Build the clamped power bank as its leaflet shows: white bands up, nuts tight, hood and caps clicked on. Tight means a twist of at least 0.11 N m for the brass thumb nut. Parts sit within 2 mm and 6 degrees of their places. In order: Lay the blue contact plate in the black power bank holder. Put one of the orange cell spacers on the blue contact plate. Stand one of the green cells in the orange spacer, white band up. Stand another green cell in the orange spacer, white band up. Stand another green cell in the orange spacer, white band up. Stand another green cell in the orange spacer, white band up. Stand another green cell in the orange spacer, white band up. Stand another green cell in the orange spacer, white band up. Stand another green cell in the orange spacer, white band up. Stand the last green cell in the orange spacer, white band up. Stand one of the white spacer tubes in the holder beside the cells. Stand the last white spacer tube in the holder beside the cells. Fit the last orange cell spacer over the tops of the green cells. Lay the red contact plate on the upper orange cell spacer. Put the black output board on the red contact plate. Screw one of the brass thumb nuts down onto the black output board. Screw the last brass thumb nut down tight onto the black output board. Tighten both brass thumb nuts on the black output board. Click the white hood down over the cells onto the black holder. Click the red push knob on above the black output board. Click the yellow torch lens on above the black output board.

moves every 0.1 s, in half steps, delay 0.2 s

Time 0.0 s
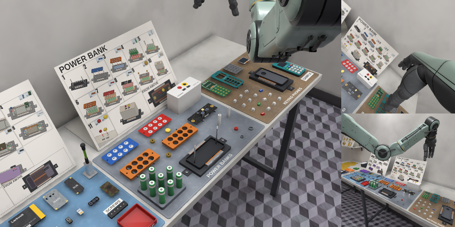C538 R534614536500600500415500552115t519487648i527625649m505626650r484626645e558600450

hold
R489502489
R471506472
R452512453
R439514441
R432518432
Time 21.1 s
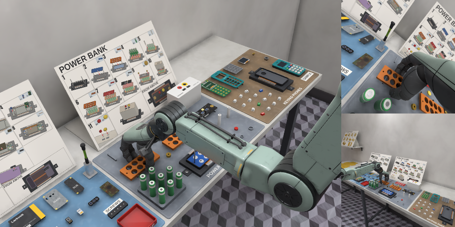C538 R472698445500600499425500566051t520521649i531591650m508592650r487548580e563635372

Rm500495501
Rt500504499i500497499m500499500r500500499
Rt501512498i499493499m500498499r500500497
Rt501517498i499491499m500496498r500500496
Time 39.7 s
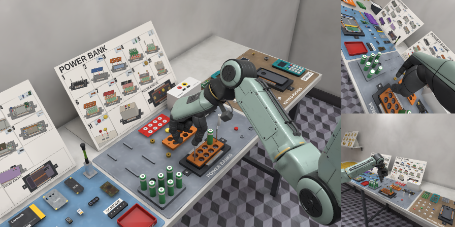C538 R504674438500600501401500513013t519534649i520578650m508553590r487548580e576637366

R456518454498472502500
R470526466498480502500
R485528483498490502500
R494520496
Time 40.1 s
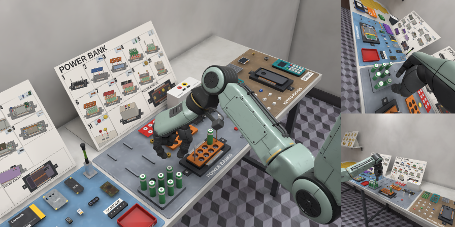C538 R496678429500600500400500495013t519534649i520578650m508553590r487548580e574637366

R500508500500498500500
hold
R500500500
hold
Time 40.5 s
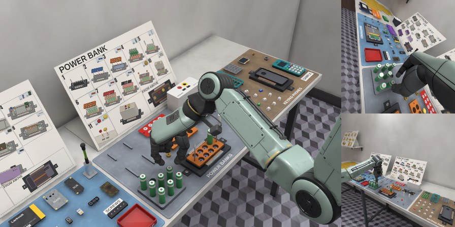C538 R496680429500600500400500494013t519534649i520578650m508553590r487548580e574637366

R500506500
R500518500500502502500
R500524500
R500522500
R500518500
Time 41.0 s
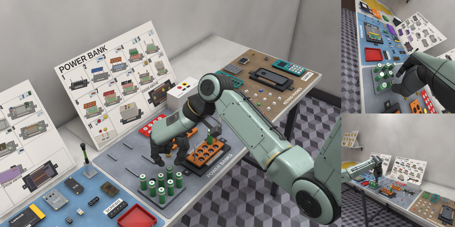C538 R496683429499600500400499494013t519534649i520578650m508553590r487548580e574637366

R500514500
R500510500
hold
hold
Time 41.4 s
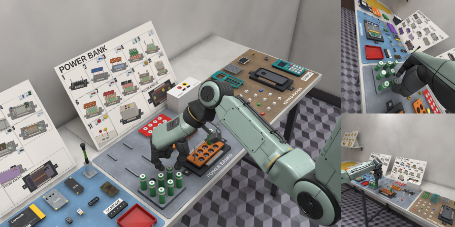C538 R496686429499600500400499494013t519534649i520578650m508553590r487548580e575637365

Rt500502500i500498500
Rt500505500i500494500
hold
Rt500505500i501494500
Rt500505500i501494500
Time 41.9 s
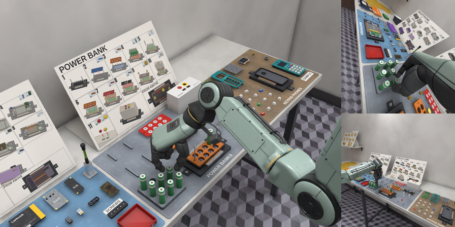C538 R496687429499600500400499494007t519538649i521574650m508553590r487548580e575637365

Rt500502499i500496499
Rt501507498i501492497m500500498r500500498
Rt501512496i502488495m500499496r500500496
Rt501513496i502488496
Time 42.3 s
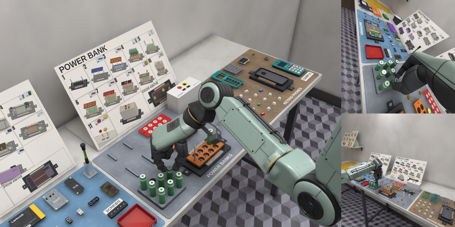C538 R496687429499600500400499494005t519538649i521572651m508553590r487548580e575637365

R500490500t501514496i502488496m500500496r500500496
R500480500m500500496r500500497
R500468500t502513496m500500496r500500497
R502456500m500500496r500501497
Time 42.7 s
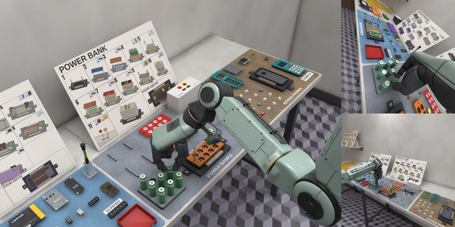C538 R496685429499600500400499495003t519540648i521571650m508553584r487548574e575637365

R506436504
R511418511m500500496r500501497
R525414523
R544424538t501512497m500500497r500501497
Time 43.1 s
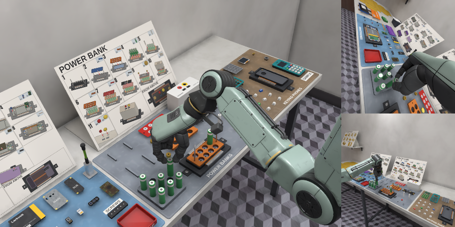C538 R496673429499600500400499495003t520540648i521571650m508553580r487549571e573637368

R563454554
R574484566m500501498r500501498
R580498570
R582502571
